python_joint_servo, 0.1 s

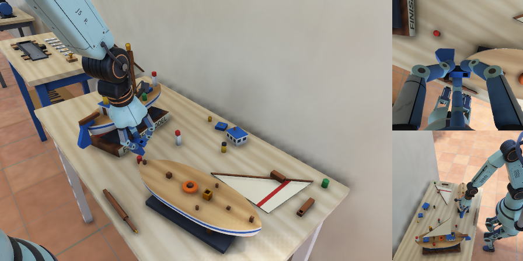R joints -21 10 133 -3 15 118, 366 155 169, 24 13 -96, -7 -99 -15, 15, tips 0 -13 146, 11 7 146, -18 9 149. Torso joints 278. Base. Camera 97 -416 614, 53 63 -57, 76 -65 -1
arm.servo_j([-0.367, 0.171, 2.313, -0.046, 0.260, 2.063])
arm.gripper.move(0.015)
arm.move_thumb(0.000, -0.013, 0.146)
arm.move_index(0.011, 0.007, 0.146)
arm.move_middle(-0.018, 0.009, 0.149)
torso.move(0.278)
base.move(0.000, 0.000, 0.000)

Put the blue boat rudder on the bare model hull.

arm.servo_j([-0.362, 0.251, 2.203, -0.059, 0.472, 2.200])
arm.gripper.move(0.000)
arm.move_thumb(0.000, -0.010, 0.145)
arm.move_index(0.007, 0.007, 0.145)
arm.move_middle(-0.010, 0.004, 0.145)
